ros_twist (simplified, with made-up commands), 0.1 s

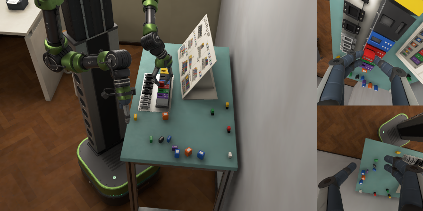R 392 -151 271, 0 0 -100, -91 43 0, 64, tips 0 -41 145, 12 40 146, -12 40 146. L 206 200 106, 21 -21 -95, 43 90 -10, 20, tips 0 14 147, 12 -22 147, -12 -25 146. Base. Camera 1193 -630 1303, -53 43 -73, 63 78 1

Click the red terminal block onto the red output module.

right_twist: {linear: {x: 0.000, y: 0.000, z: 0.000}, angular: {x: 0.00, y: 0.00, z: 0.00}}
right_gripper: {position: 0.064}
right_thumb: {thumb_x: 0.000, thumb_y: 0.000, thumb_z: 0.000}
right_index: {index_x: 0.000, index_y: 0.000, index_z: 0.000}
right_middle: {middle_x: 0.000, middle_y: 0.000, middle_z: 0.000}
left_twist: {linear: {x: -0.001, y: 0.004, z: -0.034}, angular: {x: 0.00, y: 0.00, z: 0.00}}
left_gripper: {position: 0.005}
left_thumb: {thumb_x: 0.000, thumb_y: 0.000, thumb_z: 0.000}
left_index: {index_x: 0.000, index_y: 0.000, index_z: 0.000}
left_middle: {middle_x: 0.000, middle_y: 0.000, middle_z: 0.000}
cmd_vel: {linear: {x: 0.000, y: 0.000}, angular: {z: 0.00}}
